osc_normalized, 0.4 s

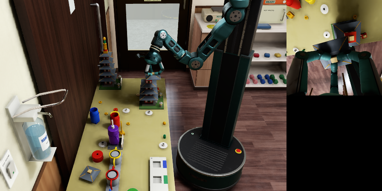R 326 -354 983, 0 0 -100, -99 16 0, 17, tips 0 -18 135, 14 8 136, -14 8 136. Base. Camera 1545 343 1808, -69 -44 -57, -53 85 -1

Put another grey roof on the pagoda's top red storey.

[-0.100, -0.124, -0.017, 0.000, 0.001, -0.046, 0.97, 0.000, 0.000, 0.000, 0.000, 0.000, 0.000, 0.000, 0.000, 0.000, 0.000, 0.000, 0.000]
